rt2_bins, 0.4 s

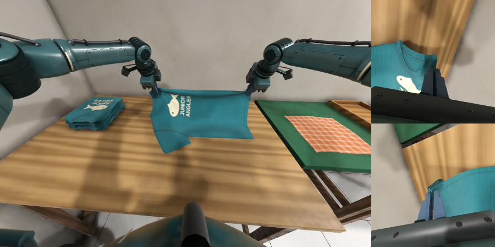R 675 -263 930, 49 0 -87, -87 1 -49, 5. L 679 180 930, 49 -1 -87, 87 -2 49, 4. Base. Head 3 39. Camera 115 4 1181, 78 4 -63, 5 -100 0

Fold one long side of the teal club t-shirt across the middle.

0 149 140 162 127 90 128 255 149 140 163 127 90 128 255 128 128 128 128 128
